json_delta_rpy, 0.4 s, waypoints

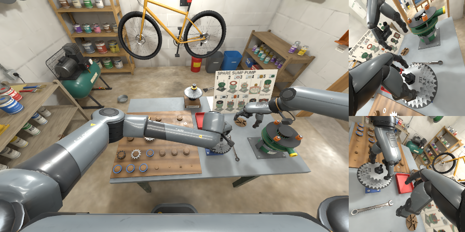R 504 -358 208, 0 -1 -100, 61 79 -1, 50, tips 16 1 124, 28 91 125, 6 44 75, -13 40 66. L 449 -232 148, -3 0 -100, -65 76 2, 45, tips 18 -6 122, 28 -90 121, 6 -45 63, -14 -43 57. Base. Head 0 50. Camera 127 -1 706, 64 0 -77, 0 -100 0

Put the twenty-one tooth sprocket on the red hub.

{"right": {"position": {"x": -0.1, "y": 0.2, "z": 0.4}, "rotation": {"roll": 0.2, "pitch": 0.1, "yaw": -0.2}, "thumb": {"thumb_x": 0.1, "thumb_y": 0.7, "thumb_z": 0.0}, "index": {"index_x": -0.1, "index_y": 0.2, "index_z": 0.0}, "middle": {"middle_x": 0.0, "middle_y": 0.0, "middle_z": 0.1}, "ring": {"ring_x": -0.1, "ring_y": 0.0, "ring_z": 0.1}}, "left": {"position": {"x": 0.0, "y": 0.0, "z": -4.0}, "rotation": {"roll": 0.0, "pitch": 0.1, "yaw": 0.0}, "grip": 0.31, "thumb": {"thumb_x": 1.7, "thumb_y": -13.1, "thumb_z": -2.1}, "index": {"index_x": -1.0, "index_y": 18.3, "index_z": -1.5}, "middle": {"middle_x": 0.0, "middle_y": 0.0, "middle_z": -0.1}, "ring": {"ring_x": 0.1, "ring_y": 0.0, "ring_z": -0.1}}, "base": {"forward": 0.2, "left": 0.0, "turn_left": 0.0}, "head": {"pan": -0.1, "tilt": 0.0}}
